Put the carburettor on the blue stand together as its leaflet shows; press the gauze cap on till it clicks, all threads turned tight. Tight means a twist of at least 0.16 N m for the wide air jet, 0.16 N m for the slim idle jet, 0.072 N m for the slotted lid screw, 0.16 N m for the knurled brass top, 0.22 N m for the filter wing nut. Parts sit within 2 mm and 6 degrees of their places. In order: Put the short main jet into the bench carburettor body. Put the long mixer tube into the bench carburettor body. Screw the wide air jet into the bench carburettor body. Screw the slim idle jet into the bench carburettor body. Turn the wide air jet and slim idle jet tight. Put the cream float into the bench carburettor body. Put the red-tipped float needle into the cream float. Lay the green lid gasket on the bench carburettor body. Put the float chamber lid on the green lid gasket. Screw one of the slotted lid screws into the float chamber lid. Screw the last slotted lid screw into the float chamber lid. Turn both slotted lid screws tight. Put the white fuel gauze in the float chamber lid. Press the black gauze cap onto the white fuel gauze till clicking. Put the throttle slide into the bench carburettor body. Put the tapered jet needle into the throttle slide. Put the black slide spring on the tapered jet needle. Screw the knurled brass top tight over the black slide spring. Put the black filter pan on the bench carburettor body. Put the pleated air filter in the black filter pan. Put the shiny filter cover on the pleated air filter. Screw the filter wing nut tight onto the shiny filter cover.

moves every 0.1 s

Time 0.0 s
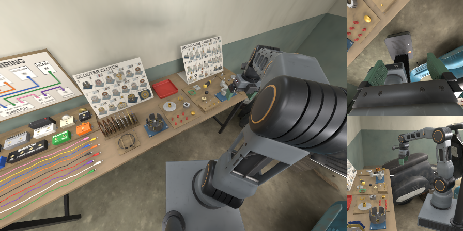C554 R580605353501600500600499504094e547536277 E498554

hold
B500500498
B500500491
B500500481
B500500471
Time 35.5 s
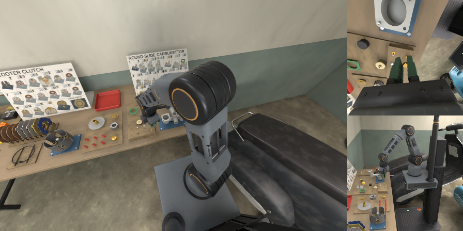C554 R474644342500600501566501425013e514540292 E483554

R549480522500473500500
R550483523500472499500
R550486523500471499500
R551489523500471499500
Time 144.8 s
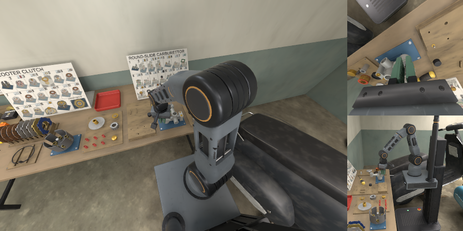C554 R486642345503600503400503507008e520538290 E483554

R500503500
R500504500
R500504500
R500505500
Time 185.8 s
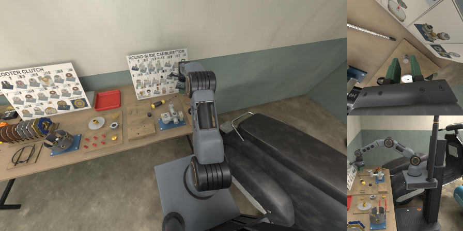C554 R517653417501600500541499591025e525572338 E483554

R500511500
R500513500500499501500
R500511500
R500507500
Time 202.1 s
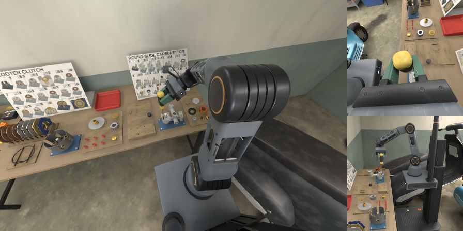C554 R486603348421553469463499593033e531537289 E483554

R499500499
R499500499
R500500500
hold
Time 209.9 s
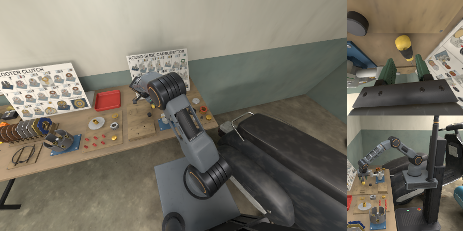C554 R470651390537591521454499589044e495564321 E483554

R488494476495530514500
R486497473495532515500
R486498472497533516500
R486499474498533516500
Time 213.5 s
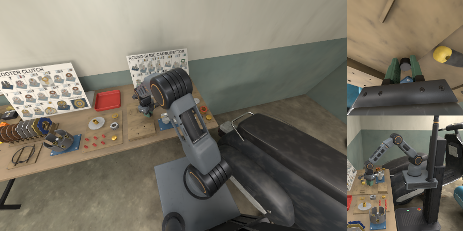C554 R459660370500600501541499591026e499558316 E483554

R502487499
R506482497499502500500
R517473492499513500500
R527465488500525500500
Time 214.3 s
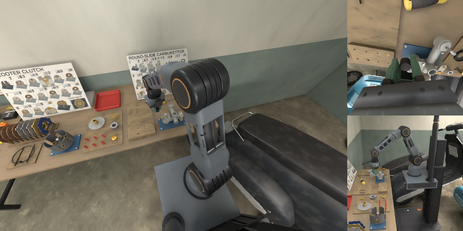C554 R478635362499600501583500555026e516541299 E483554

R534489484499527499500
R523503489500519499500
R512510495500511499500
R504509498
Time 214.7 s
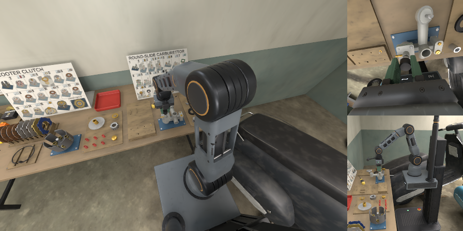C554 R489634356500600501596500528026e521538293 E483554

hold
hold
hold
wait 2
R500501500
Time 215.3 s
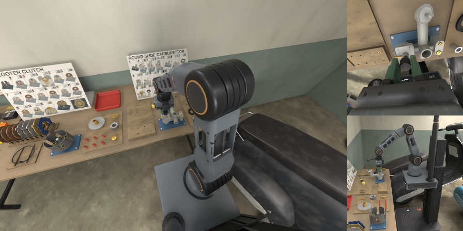C554 R489636356500600501596500527026e521539293 E483554

hold
R500503500
R500504500
R500505500
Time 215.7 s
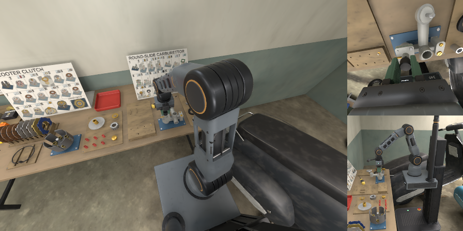C554 R489637356500600501596500527026e521539294 E483554

R500505500501500500500
R500505500
R500505499
R500505500
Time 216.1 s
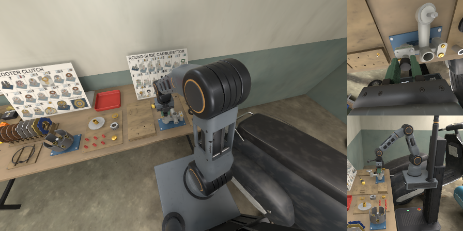C554 R489639356500600501596499527026e520539295 E483554

R500505500
R500504500
R500503500
R500502500
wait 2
R500503500
R500505500
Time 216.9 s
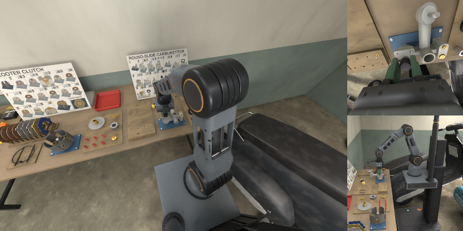C554 R489641356500600502596499527026e520539296 E483554

R500506500
R500507500
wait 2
R500505500
R500504500
R500502500
R500500500
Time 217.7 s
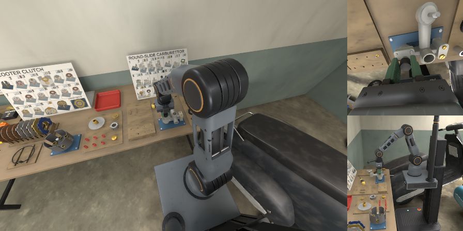C554 R489641356500600502596499527026e520539296 E483554

hold
hold
hold
hold
hold
R500500500500500500510
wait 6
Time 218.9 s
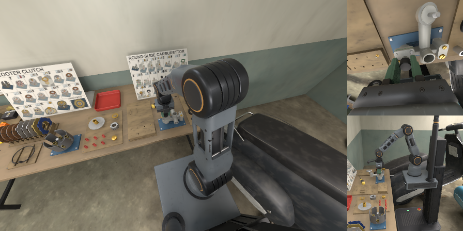C554 R489641356500600502596499527030e520539296 E483554

hold
hold
hold
R500497500
R500493500
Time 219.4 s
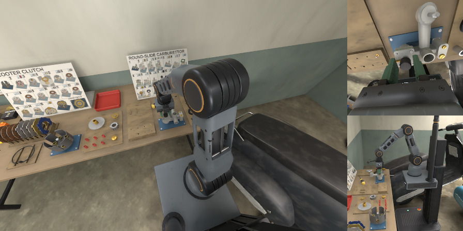C554 R489640356500600502596499527036e520539295 E483554

R501488500500500500497
R504485501499500501500
R517486502
R537491504
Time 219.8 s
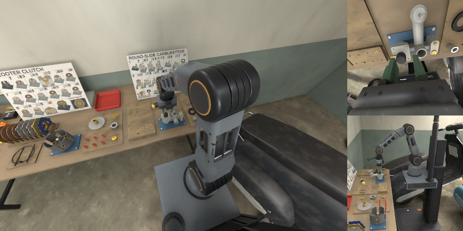C554 R494634357499600501596501527033e523538292 E483554

R554499505
R561509506
R562519506
R561525505
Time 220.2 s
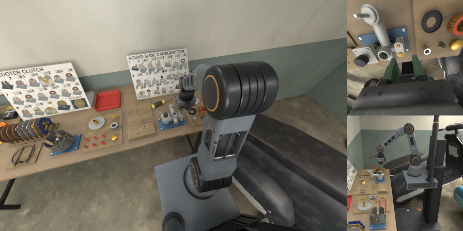C554 R520639359499600500596501527033e529537292 E483554

R552527504
R538527503
R523523502
R509516501
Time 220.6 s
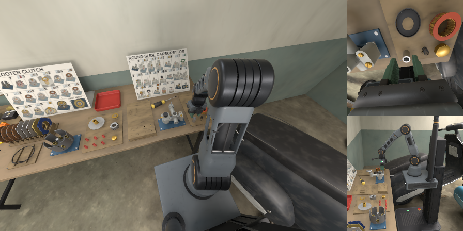C554 R534649360499600500596501527033e532540299 E483554

R502508500
hold
hold
hold
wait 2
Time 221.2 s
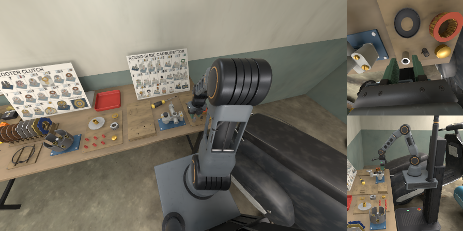C554 R534650360500600500596500527033e533540301 E483554

R500503500
R500506500
R500509500
R500511499
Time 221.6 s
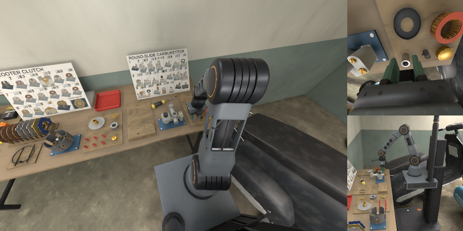C554 R534653360500600500596500528033e533541302 E483554

R500509499
R500505500
R500503500
hold
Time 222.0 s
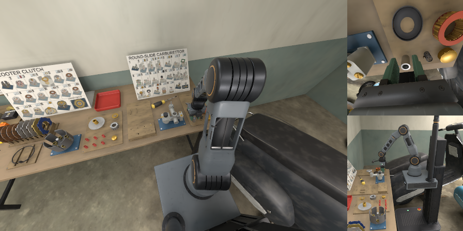C554 R534656360500600500596500528033e533542304 E483554

hold
R500499500500500499475
hold
hold
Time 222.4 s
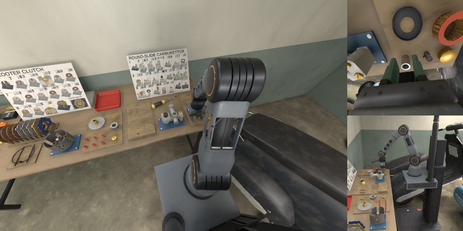C554 R534655360500600500596499528033e532542304 E483554

hold
hold
hold
hold
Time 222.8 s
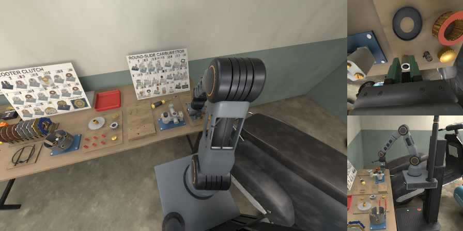C554 R534655360500600500596499528021e532542304 E483554

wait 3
R500496500
R499492500
R498489500
R496485501
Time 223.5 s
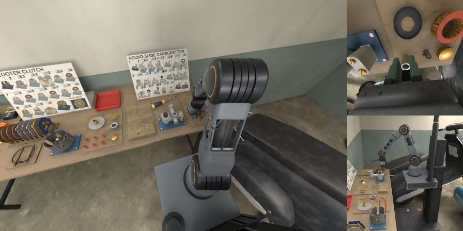C554 R533653360500600500596499527021e532541302 E483554

R487475501
R476465501
R466460500500500501500
R460460500500500501500
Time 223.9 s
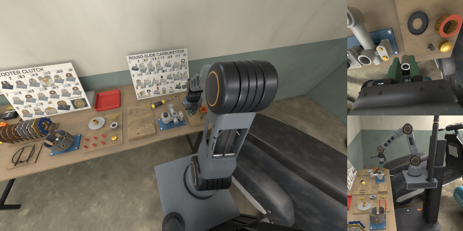C554 R524639360500600501596499527021e530538293 E483554

R454469501
R451481501
R460497501
R474508501
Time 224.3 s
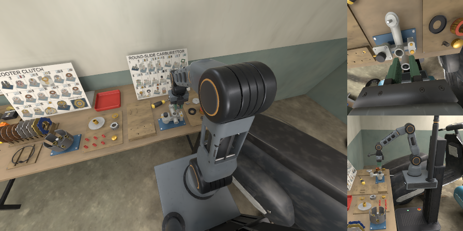C554 R506630361500600501596499527021e527537290 E483554

R487510500
R495508500
hold
hold
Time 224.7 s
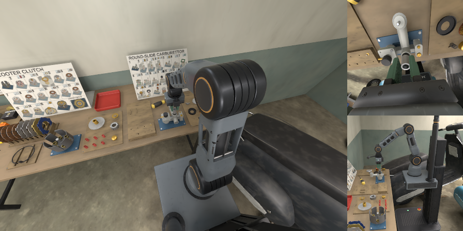C554 R502634361500600501596500527021e525538293 E483554

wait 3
R501501500
hold
R500503500
R500504500499500499500
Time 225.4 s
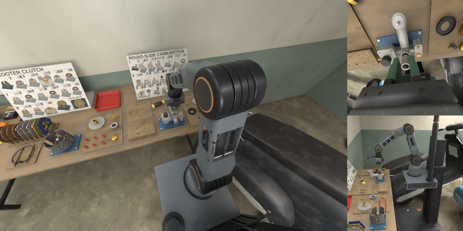C554 R502634361500600501596500527021e525538293 E483554

R500504500
R500503500
R500503500
R500504500
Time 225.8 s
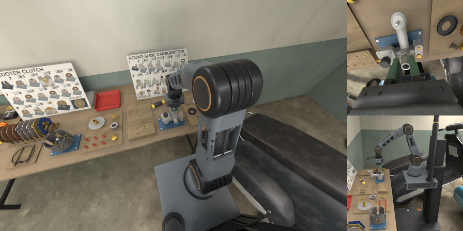C554 R502636361501600500596499527021e524538294 E483554

R500504500
R500504500
R500504500
R500505500
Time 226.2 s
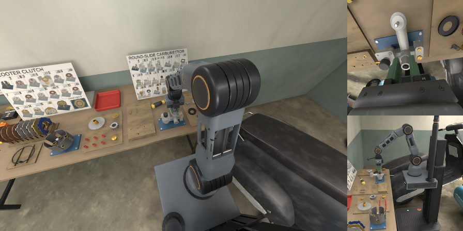C554 R502638361501600500596499527021e524539295 E483554

R500506500
R500506500
R500505500
R500505500
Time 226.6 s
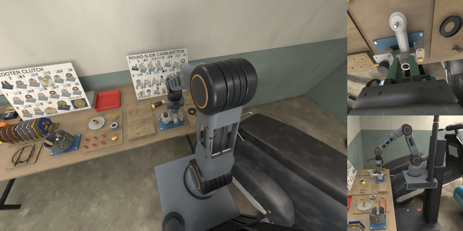C554 R502640361501600500596499527021e524539297 E483554

R500505500
R500505500
R500505500
R500504500
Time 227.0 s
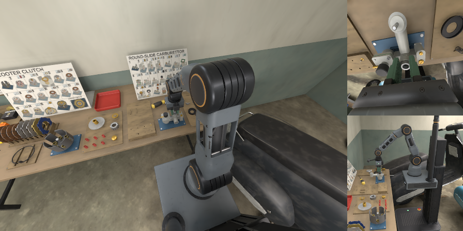C554 R502642361501600500596499527021e523540298 E483554

hold
hold
hold
R500500500500500500510
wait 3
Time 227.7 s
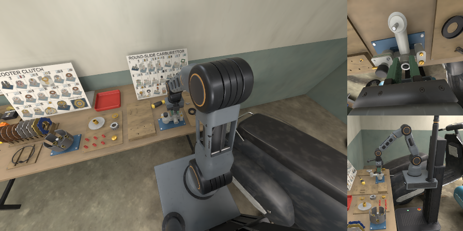C554 R502643361501600500596499527024e523540298 E483554

hold
hold
R500497500
R500493500
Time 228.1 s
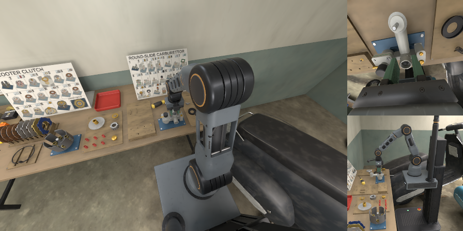C554 R502642361501600500596499527031e523540298 E483554

R499488500500500500483
R497485499
R486484497501500501500
R470483492
